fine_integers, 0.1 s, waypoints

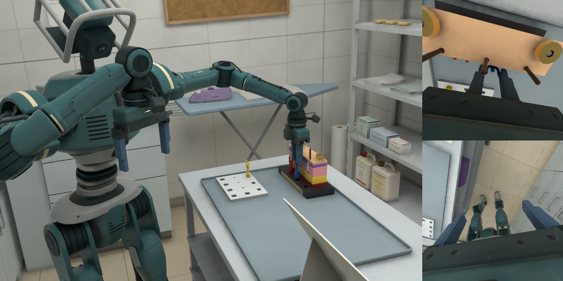R 396 -128 1229, 0 0 -100, 0 -100 0, 110. L 351 595 968, 0 0 -100, 82 -57 0, 28. Base. Camera 1110 -698 1573, -63 70 -33, 75 65 -6
39621,-12837,122937,-31412,1,2,11000,35111,59474,96819,27840,14483,-28,2760,0,0,0

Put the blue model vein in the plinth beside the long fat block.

39619,-12816,122870,-31414,0,4,11000,35342,59905,95910,27845,14467,-46,1968,20,14,2
